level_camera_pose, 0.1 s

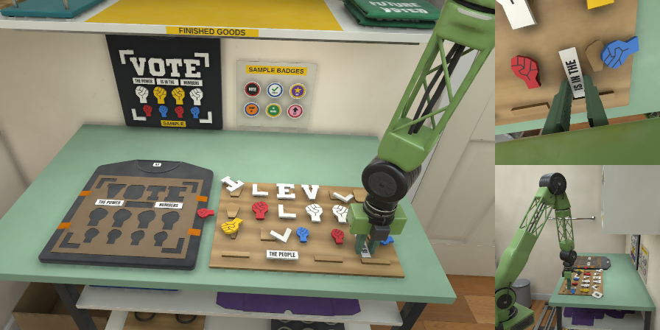R 290 640 506, 1 100 1, 100 -1 0, 19. Base. Camera 648, 1 61 80, 100 -2 0
R573660377501600501600499500019 B500500500

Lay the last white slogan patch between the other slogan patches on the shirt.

R572659377501600501600499500016
